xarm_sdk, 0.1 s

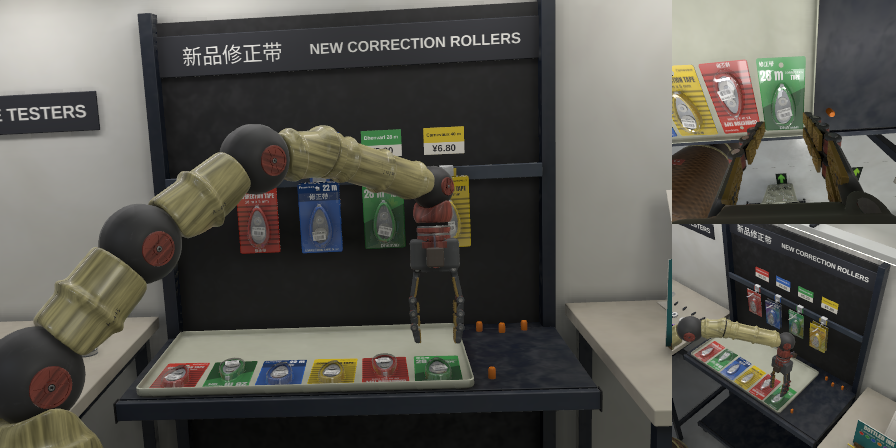R 571 -518 90, -17 -1 -99, 6 -100 0, 62. Base. Camera -862 -551 566, 97 15 -18, 14 -99 -5
arm.set_servo_cartesian([571.0, -518.1, 89.8, 180.0, 9.8, 3.4])
arm.set_gripper_position(397)
base.move(0.0, 0.0, 0.0)

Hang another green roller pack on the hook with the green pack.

arm.set_servo_cartesian([570.7, -518.3, 76.0, 180.0, 9.8, 3.4])
base.move(-0.1, 0.2, 0.0)
